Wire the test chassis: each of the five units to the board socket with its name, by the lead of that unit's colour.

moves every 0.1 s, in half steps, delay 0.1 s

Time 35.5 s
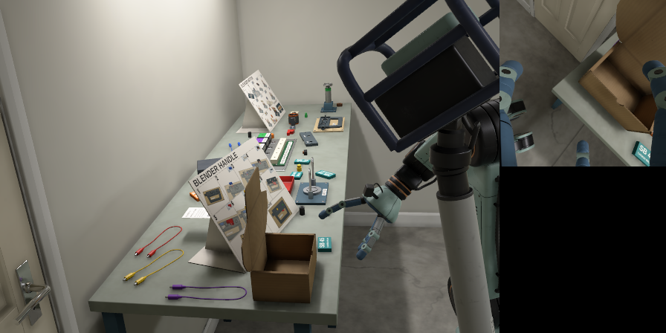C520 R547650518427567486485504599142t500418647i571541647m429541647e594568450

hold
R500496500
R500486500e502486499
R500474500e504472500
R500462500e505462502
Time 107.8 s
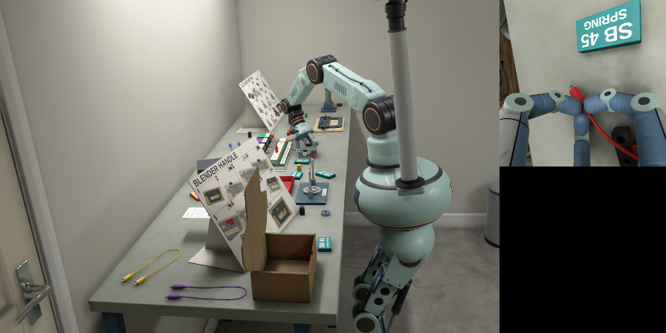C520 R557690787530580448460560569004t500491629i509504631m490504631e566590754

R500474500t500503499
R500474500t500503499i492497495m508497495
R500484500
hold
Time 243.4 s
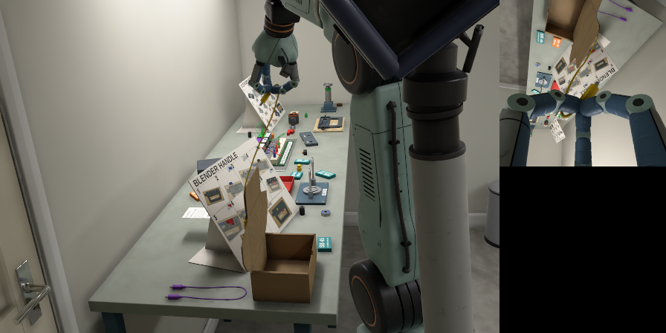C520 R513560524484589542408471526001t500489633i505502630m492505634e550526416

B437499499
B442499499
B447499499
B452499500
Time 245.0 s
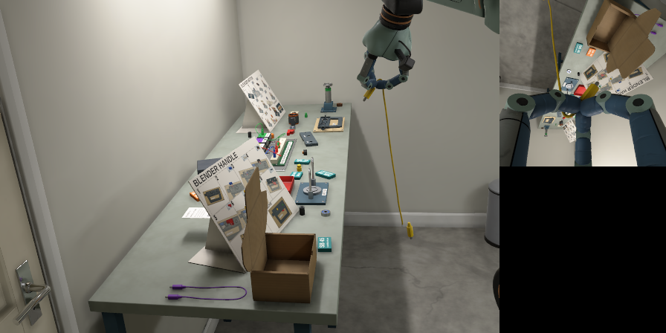C520 R561560516484589542408471527001t500489633i505502630m492505634e594526409

B501492500
B501490500
B502488500
B502487500
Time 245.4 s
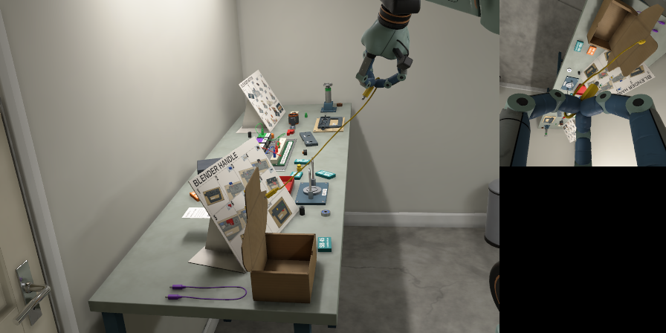C520 R561560520484589542408471527001t500489633i505502630m492505634e594526412

B502487500
B503486500
B503484500
B503482500
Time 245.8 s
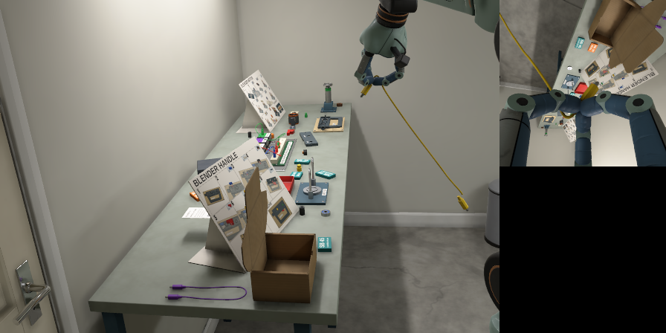C520 R561560526484589542408471527001t500489633i505502630m492505634e594526420

B503481500
B503480500
B503479500
B504478500
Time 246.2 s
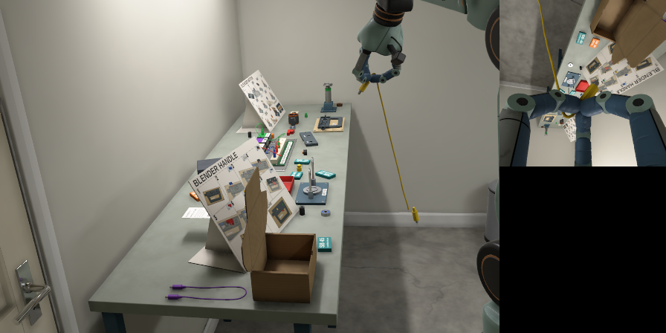C520 R562560535484589542408471527001t500489633i505502630m492505634e595526429

B504477500
B504476500
B504475500
B504473500
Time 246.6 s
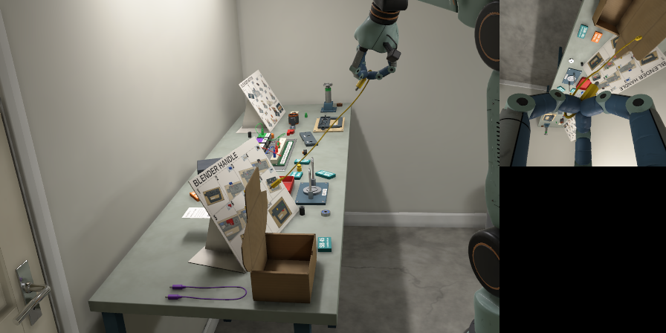C520 R562560545484589542408471527001t500489633i505502630m492505634e596526439

B504472500
B505471500
B505471500
B505470500
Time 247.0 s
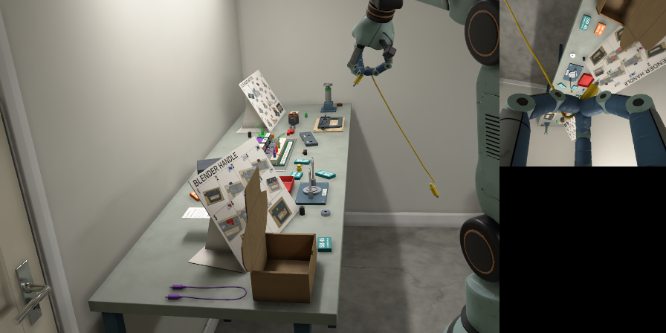C520 R563560558484589542408471527001t500489633i505502630m492505634e596526452

B505469500
B506467500
B506467500
B505467500
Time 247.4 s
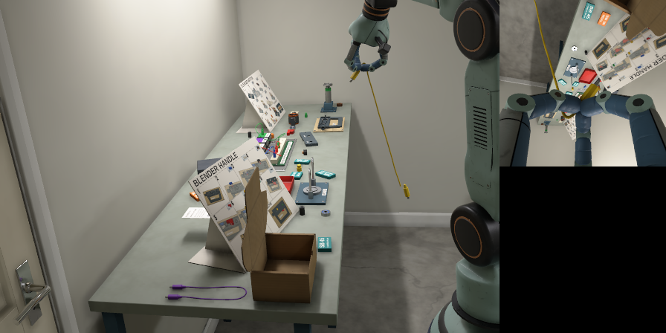C520 R564560572484589542408471527001t500489633i505502630m492505634e597526466

B505465500
B506465500
B506464500
B506462500
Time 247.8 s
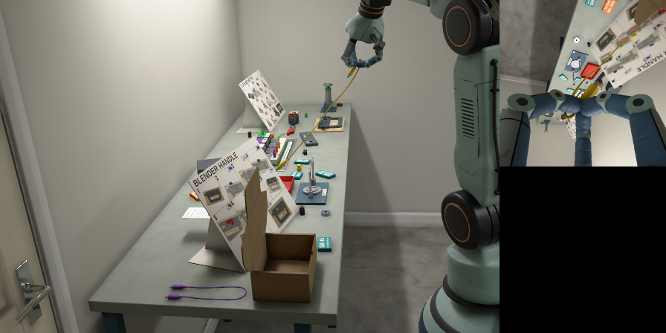C520 R565560587484589542408471527001t500489633i505502630m492505634e598526481

B506462500
B506463500
B506462500
B507460500
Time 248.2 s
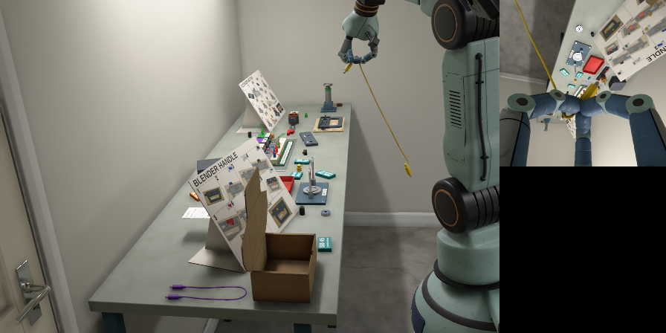C520 R565560602484589542408471527001t500489633i505502630m492505634e598526494

B507460501
B507460501
B506460500
B506459500
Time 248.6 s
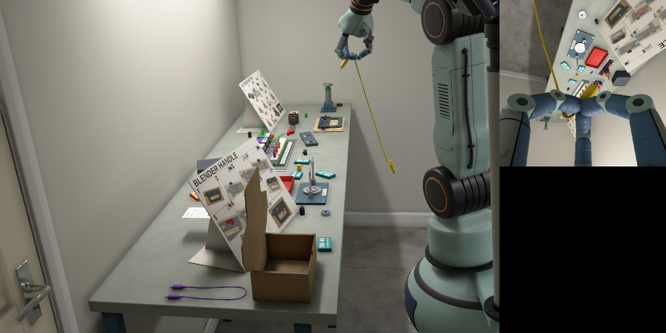C520 R566560619484589542408471526001t500489633i505502630m492505634e599526511

B507460500
B507459500
B507458500
B507459500
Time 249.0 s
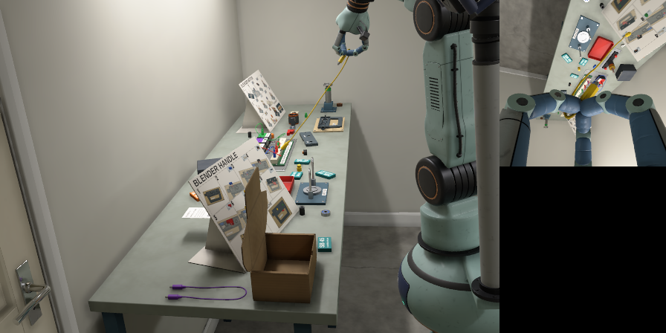C520 R567560639484589542408471526001t500489633i505502630m492505634e601526534

B507459500
B507458500
B507458500
B507458500
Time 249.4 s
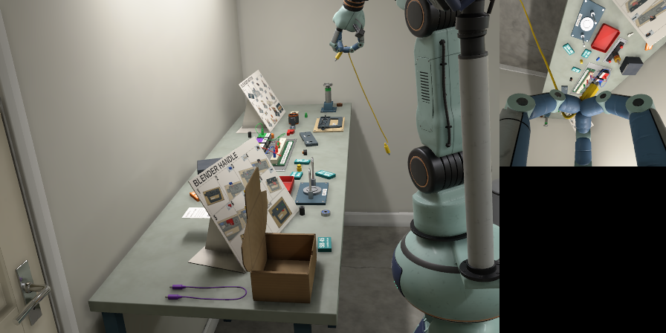C520 R568560657484589542408471526001t500489633i505502630m492505634e601526552

B506458500
B506458500
B507459500
B507459500
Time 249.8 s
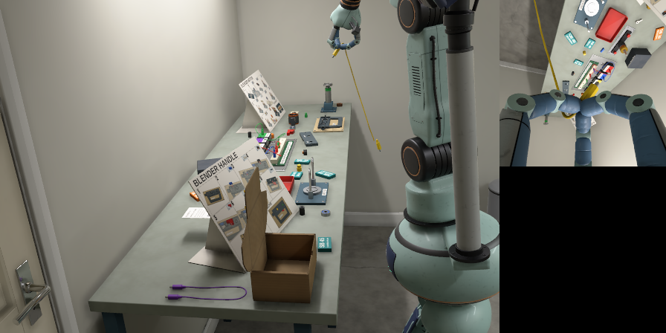C520 R569560675484589542408471526001t500489633i505502630m492505634e603526570

B507459500
B507459500
B507460500
B506460500
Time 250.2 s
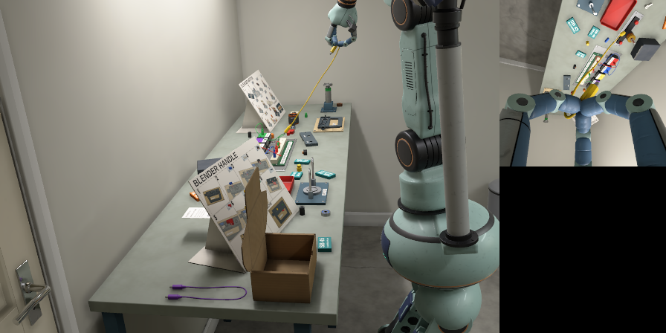C520 R570560691484589542408471526001t500489633i505502630m492505634e603526584

B506461500
B506460500
B506461500
B506461500
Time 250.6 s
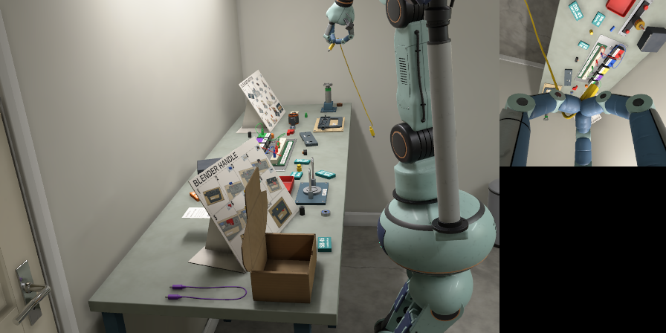C520 R571560711484589542408471526001t500489633i505502630m492505634e604526605

B507462500
B507463500
B506464500
B505465500
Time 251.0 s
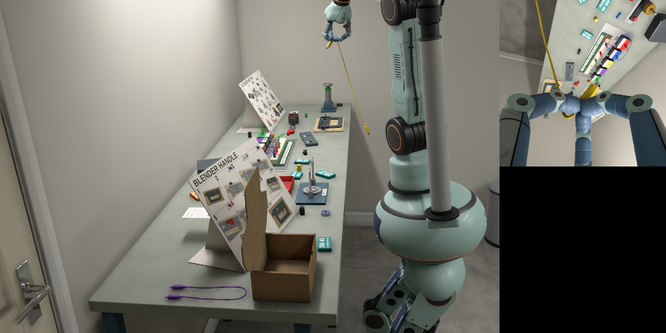C520 R572560727484589542408471526001t500489633i505502630m492505634e605526622

B505465500
B506466500
B506466500
B505468500
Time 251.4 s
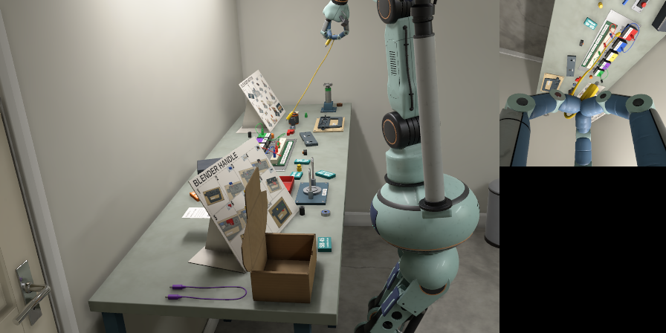C520 R573560741484589542408471526001t500489633i505502630m492505634e606526633

B505468500
B505470500
B505471501
B505471501
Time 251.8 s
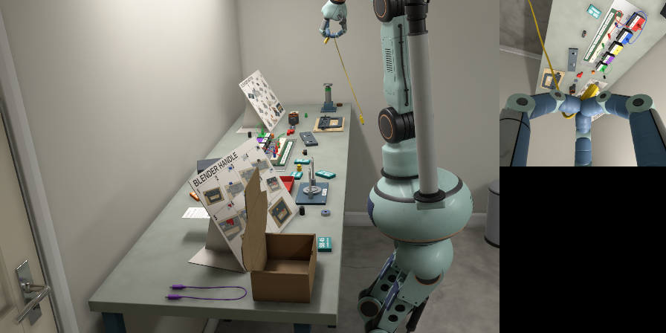C520 R573560756484589542408471526001t500489633i505502630m492505634e607526650

B505472500
B504473499
B504474500
B504475500
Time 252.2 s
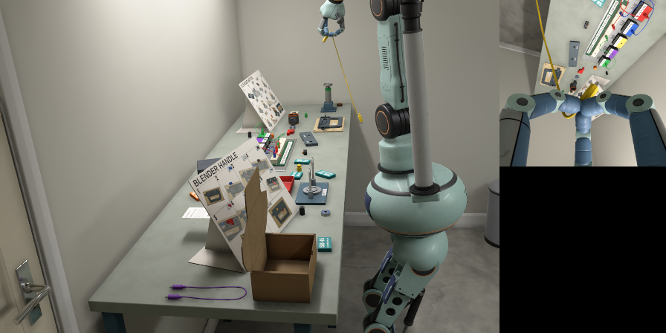C520 R574560767484589542408471526001t500489633i505502630m492505634e607526660

B504476500
B504478500
B504479500
B503480500
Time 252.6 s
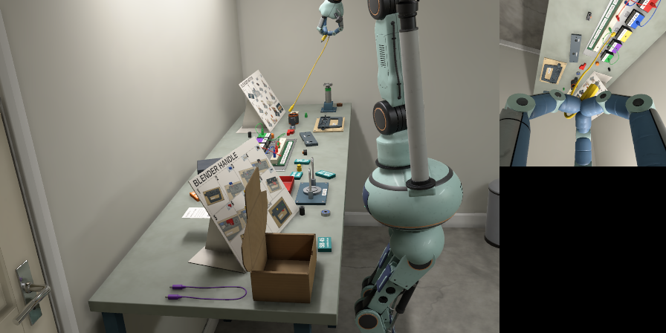C520 R574560778484589542408471526001t500489633i505502630m492505634e608526670

B503481500
B503482500
B503484500
B502485500
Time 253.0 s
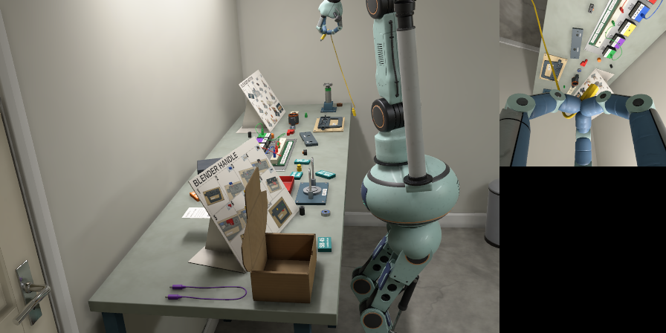C520 R575560786484589542408471526001t500489633i505502630m492505634e608526679

B502486500
B502487500
B502488500
B502490500
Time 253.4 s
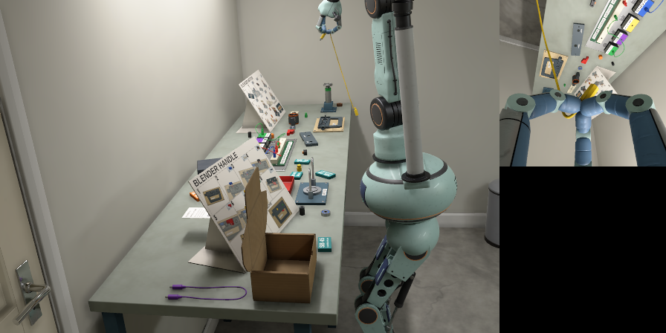C520 R575560793484589542408471526001t500489633i505502630m492505634e608526686

B501491500
B501492500
B501494500
B501495500
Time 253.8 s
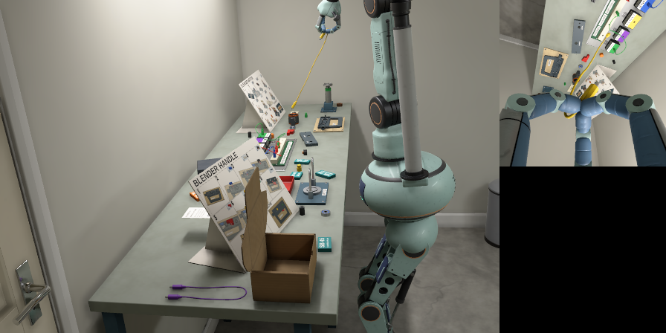C520 R575560796484589542408471526001t500489633i505502630m492505634e609526689

hold
B500498500
hold
hold
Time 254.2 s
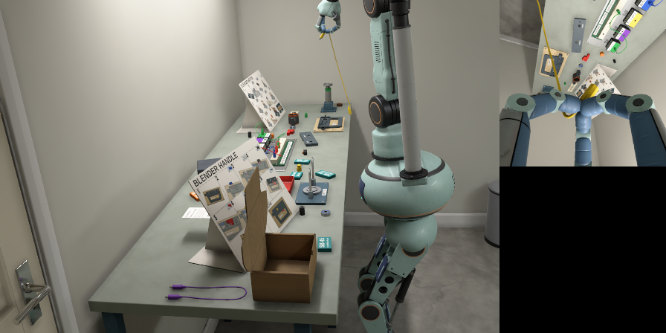C520 R575560798484589542408471526001t500489633i505502630m492505634e609526690

hold
hold
hold
R504518500499504498500
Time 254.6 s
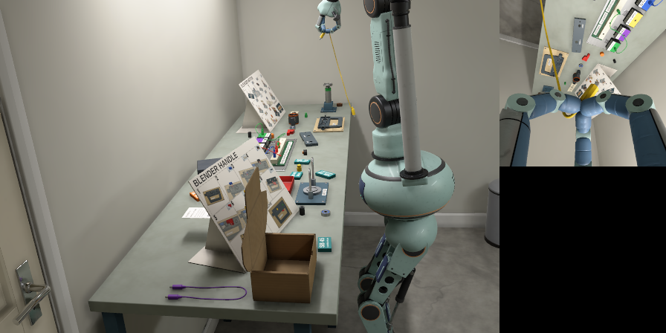C520 R575560798484589542408471526001t500489633i505502630m492505634e609526691

R509542500498506496500
R507568501498508496500
R504590500496510495500
R504606500493510494500
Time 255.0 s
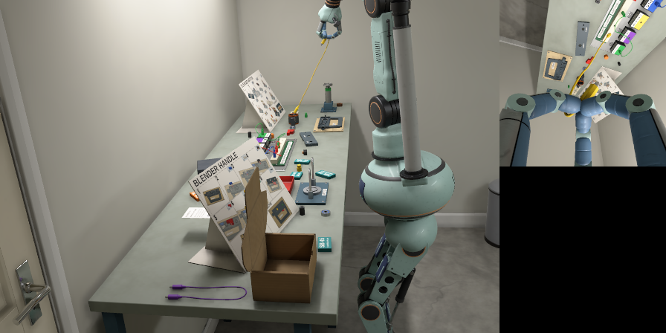C520 R577568798487590542409473530001t500489633i505502630m492505634e609526689

R501610502494510492500i494498497m509494493
R496608502494510492500t500507495i493497496m510493492
R487610501494510492500
R469602503495512489500t500508495
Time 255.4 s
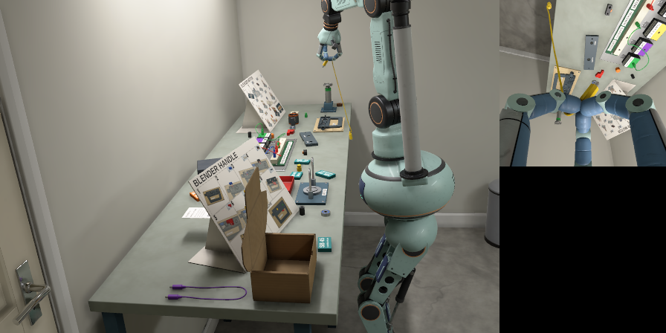C520 R577592798495592538410479538001t500489633i505502630m492505634e609526692

R450592505494512487500
R427582509495512485500t500507496i494497497m509494493
R414568513496512482500t500506496i495498497
R404560520498512481500m508494494
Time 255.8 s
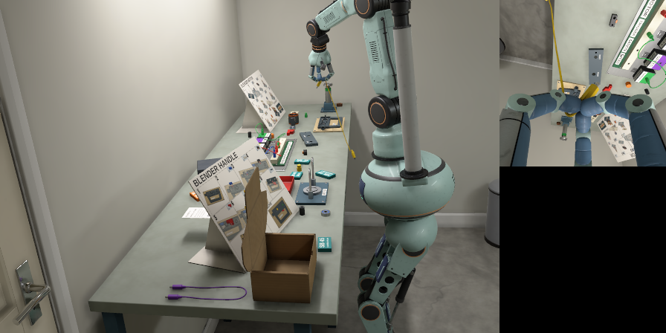C520 R568612799507594534412490547001t500490633i505502631m492505634e602528704

R405556528499512478500
R407558538500512476500
R414560544502512475500
R421564547504510474500
